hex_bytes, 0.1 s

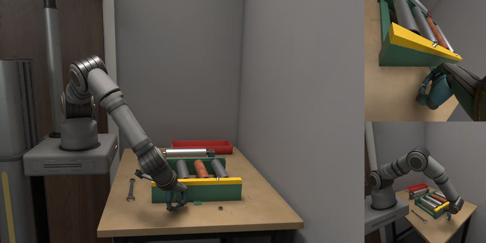R -10 461 840, 0 100 0, 74 0 68, 3, tips 15 26 91, 16 46 91, 5 38 53. Base. Camera 465, 0 21 98, 100 -1 0

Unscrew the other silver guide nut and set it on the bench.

8008008007FE8037F1FC18007DA80D80081A807800800800800800800
